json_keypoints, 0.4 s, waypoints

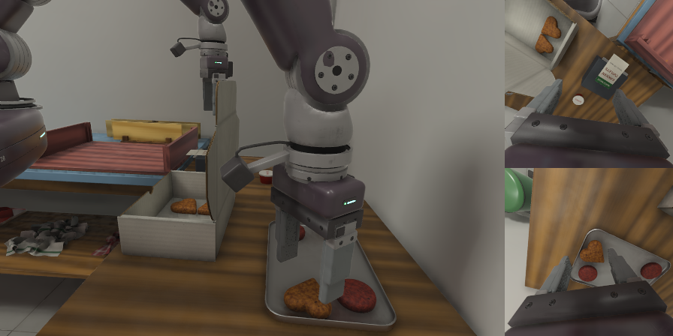R 497 -307 72, 4 1 -100, -15 99 0, 69. L 499 167 211, 0 0 -100, 0 100 0, 94. Base. Camera 326 -541 284, 36 88 -30, 93 -36 4
{"right": {"points": [492.2, -308.5, 191.9, 503.9, -351.1, 71.9, 490.3, -263.5, 72.2]}, "left": {"points": [499.1, 167.1, 331.2, 498.9, 224.2, 211.3, 498.9, 110.2, 211.1]}, "base": [0.0, 0.0, 0.000]}

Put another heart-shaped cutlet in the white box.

{"right": {"points": [508.5, -304.2, 190.1, 521.6, -346.5, 70.1, 507.7, -259.0, 70.5]}, "left": {"points": [498.7, 167.3, 331.4, 498.4, 224.3, 211.4, 498.4, 110.3, 211.4]}, "base": [0.0, 0.2, 0.000]}
